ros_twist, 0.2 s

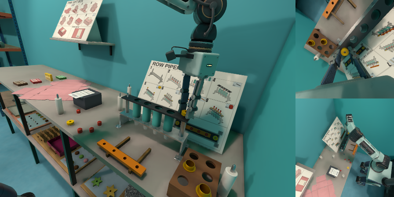R 494 -362 973, 0 0 -100, 59 81 0, 28. Base. Camera 89 -453 1165, 79 48 -39, 54 -83 8

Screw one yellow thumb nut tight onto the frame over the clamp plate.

twist: {linear: {x: -0.005, y: 0.011, z: 0.000}, angular: {x: 0.01, y: 0.01, z: -0.03}}
gripper: {position: 0.018}
cmd_vel: {linear: {x: 0.000, y: 0.000}, angular: {z: 0.00}}
